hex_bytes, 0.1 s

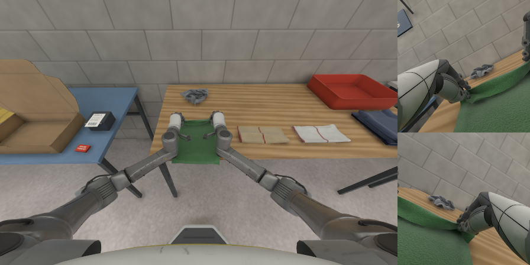R 86 578 620, -13 71 69, 7 -69 72, 0, tips 17 41 136, 26 55 136, 6 56 136, -11 52 131. L -105 579 608, 12 72 69, 7 69 -72, 1, tips 17 -40 136, 26 -57 136, 6 -57 137, -12 -51 131. Base. Head 0 49. Camera 623, 0 75 66, 100 0 0

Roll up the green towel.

8068007EB800800800FFF8008008008008008008008008008008008008057FD7EA800800800FFF800800800800800800800800800800800800800800800800800
